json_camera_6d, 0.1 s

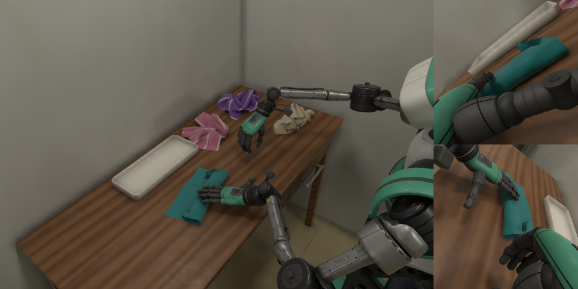R 145 10 1338, 4 78 63, -79 41 -46, 32, tips 15 23 124, 21 70 125, 4 71 125, -12 71 122, -27 72 109. L 29 226 1235, -27 67 69, 87 47 -12, 96, tips 122 -2 32, 27 -144 97, 4 -153 102, -18 -145 98, -40 -123 85. Base. Camera 1708, -4 -78 -62
{"right": {"position": [0.145, 0.010, 1.338], "rotation": [0.612, 0.474, -0.633, -0.790, 0.411, -0.456], "gripper": 0.032, "thumb": [0.015, 0.023, 0.124], "index": [0.021, 0.070, 0.125], "middle": [0.004, 0.071, 0.125], "ring": [-0.012, 0.071, 0.122], "little": [-0.027, 0.072, 0.109]}, "left": {"position": [0.029, 0.226, 1.235], "rotation": [0.406, -0.575, 0.710, 0.873, 0.473, -0.116], "gripper": 0.096, "thumb": [0.122, -0.002, 0.032], "index": [0.027, -0.144, 0.097], "middle": [0.004, -0.153, 0.102], "ring": [-0.018, -0.145, 0.098], "little": [-0.040, -0.123, 0.085]}, "base": [0.000, 0.000, 0.000]}

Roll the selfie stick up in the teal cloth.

{"right": {"position": [0.145, 0.010, 1.338], "rotation": [0.612, 0.474, -0.634, -0.790, 0.411, -0.456], "gripper": 0.032, "thumb": [0.015, 0.023, 0.124], "index": [0.021, 0.071, 0.125], "middle": [0.004, 0.071, 0.125], "ring": [-0.012, 0.071, 0.122], "little": [-0.028, 0.073, 0.110]}, "left": {"position": [0.026, 0.227, 1.239], "rotation": [0.406, -0.575, 0.710, 0.874, 0.472, -0.117], "gripper": 0.096, "thumb": [0.122, -0.001, 0.031], "index": [0.026, -0.143, 0.098], "middle": [0.004, -0.153, 0.102], "ring": [-0.018, -0.144, 0.098], "little": [-0.040, -0.122, 0.086]}, "base": [0.000, 0.000, 0.000]}
